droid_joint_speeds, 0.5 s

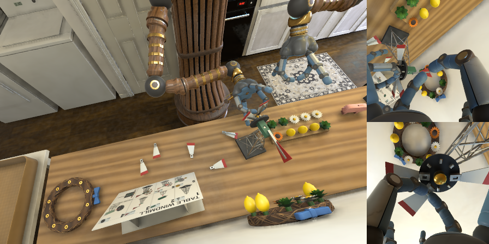R joints 25 63 -106 119 -32 -93 -3, 716 67 1071, 100 8 0, -8 100 -5, 7, tips 0 -13 163, 138 0 162, 0 14 163, -140 0 162. L joints 62 84 -77 138 57 -91 -17, 649 238 1151, 64 -1 -77, -2 100 -3, 13, tips 0 16 163, 146 0 157, 0 -16 163, -146 0 158. Torso joints 332. Base. Camera 1043 -287 1754, -47 2 -88, 20 97 -9

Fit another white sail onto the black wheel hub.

[0.04, 0.02, 0.02, 0.01, 0.07, 0.11, 0.02, 1.00, 0.000, 0.000, 0.000, 0.000, 0.000, 0.000, 0.000, 0.000, 0.000, 0.000, 0.000, 0.000, 0.00, 0.00, 0.00, 0.00, 0.00, 0.00, 0.00, 0.94, 0.000, 0.000, 0.000, 0.000, 0.000, 0.000, 0.000, 0.000, 0.000, 0.000, 0.000, 0.000, 0.000, 0.000, 0.000, 0.000]
